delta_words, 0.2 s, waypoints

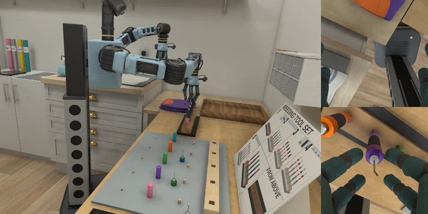R 189 321 1238, 0 100 0, 32 0 -95, 25, tips 19 -21 131, 19 20 131, -19 20 131, -19 -20 131. L 15 168 1511, 0 100 0, 21 0 -98, 112, tips 19 66 131, 19 -66 131, -19 -66 131, -19 66 131. Base. Camera 466, 2 29 96, 100 -6 0

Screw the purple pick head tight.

R right 7 near 10 ccw 38 close 1t500500500i500500500m500500500r500500500 L right 0 B500500500
